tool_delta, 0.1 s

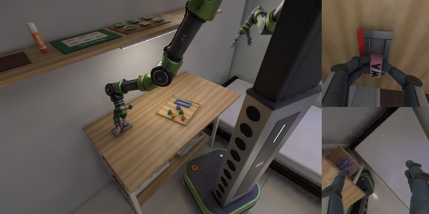R 636 507 1352, 0 100 4, 99 -1 15, 126, tips 0 -75 146, 12 74 147, -12 74 147. L -291 718 678, -20 97 -14, 69 4 -72, 27, tips 0 24 145, 12 -21 146, -12 -20 147. Base. Camera 757, -4 65 76, 100 6 0

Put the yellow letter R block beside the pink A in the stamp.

R500500500 L500500500500500500503t500500500i500498500m500497500 B500500500
